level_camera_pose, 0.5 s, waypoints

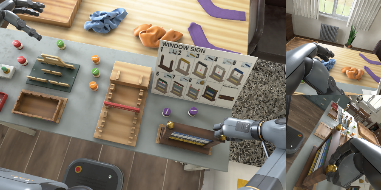R 299 780 138, 0 100 -2, -92 1 40, 17, tips 16 30 123, 25 63 124, 6 62 124, -14 43 56. L -332 541 461, 74 67 8, 14 -3 -99, 96, tips 17 13 122, 29 -106 123, 6 -107 125, -18 -107 121. Base. Camera 1858, 0 93 36, 100 0 0
R575695284500600498408501540017t500500500i500500500m500500500r500500500 L417635365574567508514497401096t500500500i500500500m500500500r500500500 B500500500

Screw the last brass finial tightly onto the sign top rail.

R574695284501600499451501587002t503521493i499490496m500490496
